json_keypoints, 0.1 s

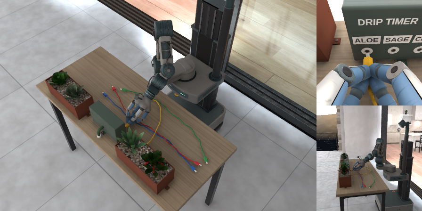R 606 103 53, 82 -2 -58, -42 -70 -58, 0, tips 0 -7 159, 11 0 160, 0 12 158, -13 0 158. Camera 1175 915 1415, -43 -45 -78, -72 70 -1
{"arm": {"points": [507.7, 105.0, 122.9, 609.9, 110.0, 59.3, 601.3, 95.9, 47.6], "thumb": [0.0, -7.2, 159.4], "index": [10.9, 0.0, 159.7], "middle": [0.0, 12.0, 158.4], "ring": [-13.0, 0.0, 158.2]}}

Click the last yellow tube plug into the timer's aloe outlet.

{"arm": {"points": [509.9, 104.7, 122.2, 612.8, 110.4, 59.8, 604.6, 96.3, 48.2], "thumb": [0.0, 5.1, 152.6], "index": [-6.8, 0.0, 149.4], "middle": [0.0, -3.0, 150.2], "ring": [1.6, 0.0, 150.5]}}
